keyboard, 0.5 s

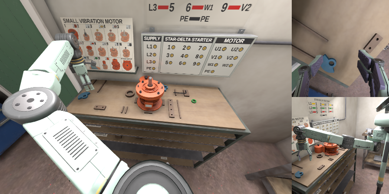R -364 369 508, 1 100 -1, 46 -1 -89, 80. Base. Head 9 43. Camera 495, 0 68 73, 100 0 0

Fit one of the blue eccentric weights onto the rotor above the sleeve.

> a74 f58 w9 q21
